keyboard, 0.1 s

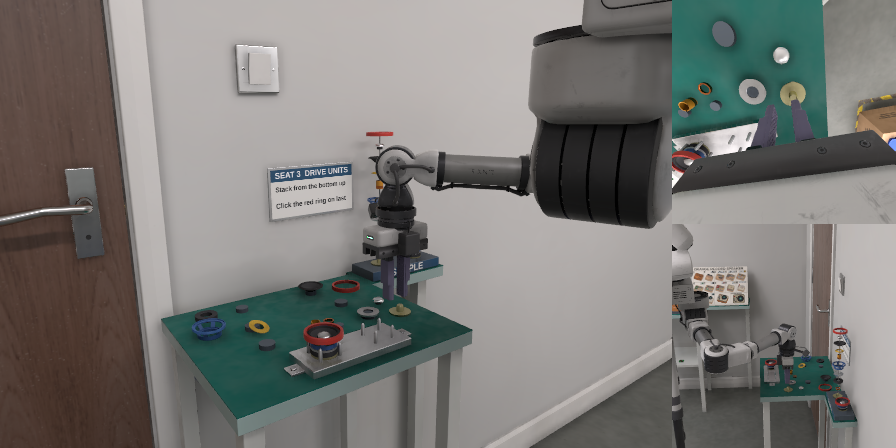R 100 307 810, 0 100 -1, 83 0 55, 21. Base. Camera 354, 0 22 98, 100 2 0

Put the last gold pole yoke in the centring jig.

> d2 f1 w3
